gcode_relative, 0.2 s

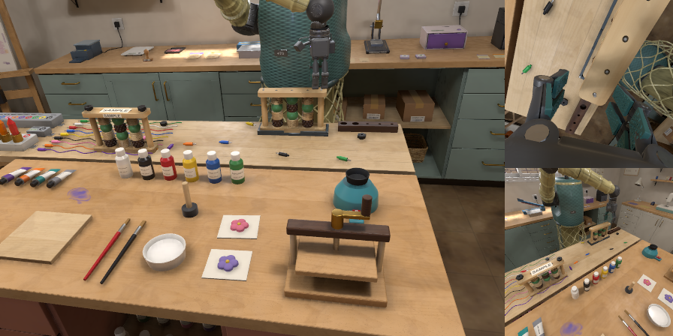R 514 272 1042, 0 0 -100, -91 -41 0, 72. Base. Camera 1735 662 1467, -75 -42 -51, -44 89 -7

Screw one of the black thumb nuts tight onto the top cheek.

G91 G1 X-3.9 Y44.9 Z-3.3 A-0.1 B-0.2 C4.1 S47.2
